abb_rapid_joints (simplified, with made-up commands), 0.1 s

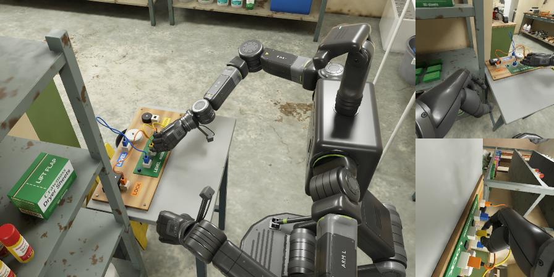R joints 85 31 -101 96 8 -25 18, 609 -2 916, 85 3 -53, 5 99 14, 2, tips 9 35 122, 16 60 125, 6 45 63, -10 43 56, -22 41 51. L joints 136 94 -121 116 106 -54 32, 413 331 1037, 0 -57 -82, -100 1 0, 23, tips 15 -20 124, 15 -73 126, 6 -43 74, -10 -40 66, -21 -39 59. Torso joints 261. Base. Camera 219 808 1910, 15 -66 -74, -98 -22 -1
T_ROB_R: MoveAbsJ [85.3,31.3,-100.6,96.3,8.1,-25.2,17.5], v10, fine, tool0;
T_ROB_R: g_MoveTo 2.1;
T_ROB_R: Set_thumb [9.2,35.3,122.4];
T_ROB_R: Set_index [15.7,59.7,125.5];
T_ROB_R: Set_middle [6.4,45.2,62.8];
T_ROB_R: Set_ring [-9.9,43.2,56.3];
T_ROB_R: Set_little [-21.9,41.3,51.0];
T_ROB_L: MoveAbsJ [136.2,94.2,-120.8,116.3,106.0,-54.1,31.7], v10, fine, tool0;
T_ROB_L: g_MoveTo 23.1;
T_ROB_L: Set_thumb [14.8,-20.2,124.4];
T_ROB_L: Set_index [14.7,-73.4,125.6];
T_ROB_L: Set_middle [6.4,-43.1,74.5];
T_ROB_L: Set_ring [-10.0,-40.1,66.0];
T_ROB_L: Set_little [-21.5,-39.0,59.4];
Set_torso [261.4];
Set_base [0.0,0.0,0.0];

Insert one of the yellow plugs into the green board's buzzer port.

T_ROB_R: MoveAbsJ [81.7,31.4,-98.4,95.3,5.4,-25.8,19.0], v150, fine, tool0;
T_ROB_R: g_MoveTo 0.0;
T_ROB_R: Set_thumb [18.7,62.9,110.3];
T_ROB_R: Set_index [21.7,28.0,109.3];
T_ROB_R: Set_middle [6.3,45.2,63.4];
T_ROB_R: Set_ring [-10.0,43.3,56.1];
T_ROB_R: Set_little [-21.6,41.3,50.9];
T_ROB_L: MoveAbsJ [136.2,94.0,-120.8,116.2,106.1,-54.1,31.8], v20, fine, tool0;
T_ROB_L: g_MoveTo 22.8;
T_ROB_L: Set_thumb [14.9,-20.0,124.5];
T_ROB_L: Set_index [14.7,-73.2,125.5];
T_ROB_L: Set_middle [6.4,-43.2,74.6];
T_ROB_L: Set_ring [-10.1,-40.1,66.2];
T_ROB_L: Set_little [-21.2,-39.0,59.4];
Set_base [0.0,0.1,0.0];
